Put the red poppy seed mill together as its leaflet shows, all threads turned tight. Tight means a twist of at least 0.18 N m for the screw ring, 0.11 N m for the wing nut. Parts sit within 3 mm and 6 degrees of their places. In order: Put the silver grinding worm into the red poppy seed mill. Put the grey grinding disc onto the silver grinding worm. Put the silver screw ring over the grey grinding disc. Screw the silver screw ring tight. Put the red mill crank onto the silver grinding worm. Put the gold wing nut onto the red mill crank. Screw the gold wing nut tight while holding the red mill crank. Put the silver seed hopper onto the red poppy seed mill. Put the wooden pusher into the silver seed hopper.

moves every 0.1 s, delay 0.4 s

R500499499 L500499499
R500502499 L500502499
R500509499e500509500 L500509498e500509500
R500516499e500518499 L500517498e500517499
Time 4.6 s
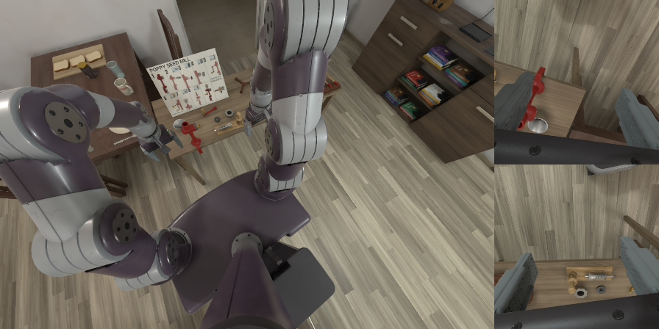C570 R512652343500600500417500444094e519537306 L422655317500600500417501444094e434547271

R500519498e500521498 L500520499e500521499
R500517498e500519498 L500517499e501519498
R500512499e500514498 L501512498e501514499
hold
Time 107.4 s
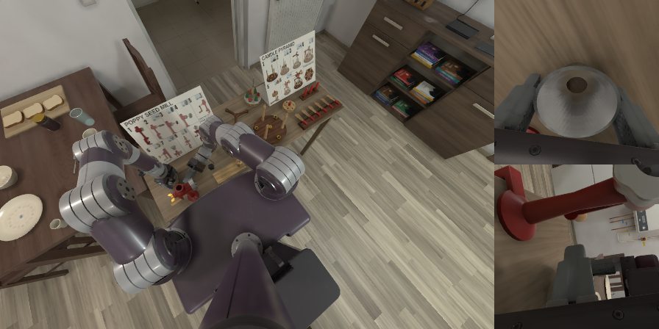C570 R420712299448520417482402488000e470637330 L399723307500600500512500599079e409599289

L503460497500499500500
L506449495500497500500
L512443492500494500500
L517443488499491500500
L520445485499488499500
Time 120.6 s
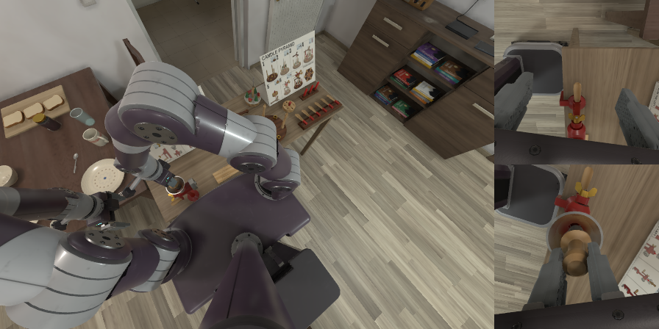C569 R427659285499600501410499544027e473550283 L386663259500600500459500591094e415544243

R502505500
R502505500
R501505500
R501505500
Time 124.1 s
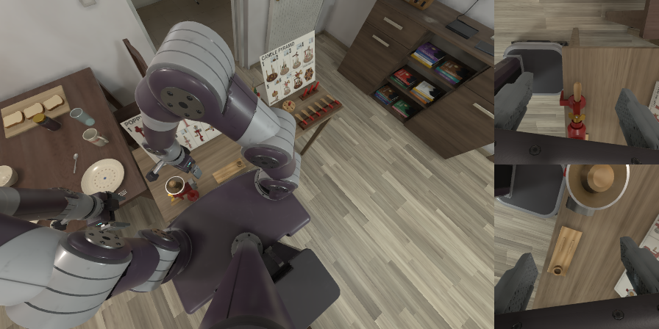C569 R443655296498600500410498544094e485541289 L386663258500600500459500591094e415544243

R501500500
hold
hold
hold
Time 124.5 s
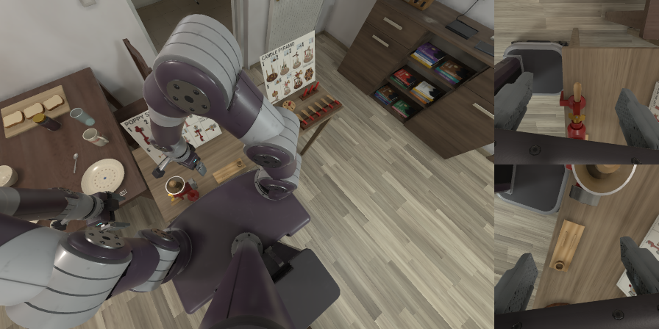C569 R448655299499600501410499544094e487541290 L386663258500600500459500591094e415544243

hold
hold
hold
hold
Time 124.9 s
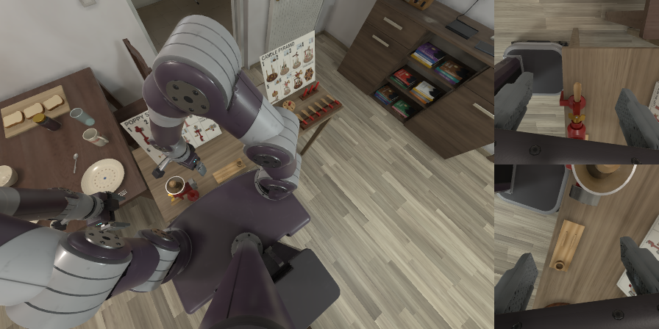C569 R448655299499600501410499544094e487541290 L386663258500600500459500591094e415544243

hold
hold
hold
hold
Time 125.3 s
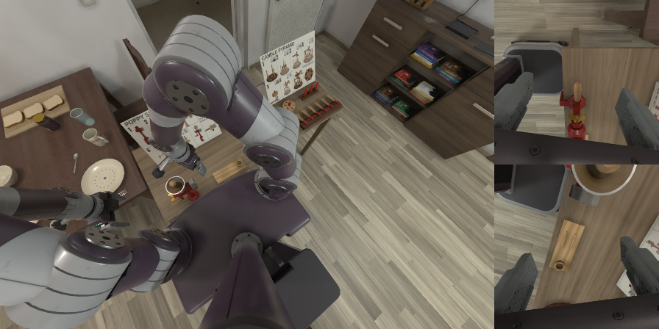C569 R448655299499600501410499544094e487541290 L386663258500600500459500591094e415544243

done
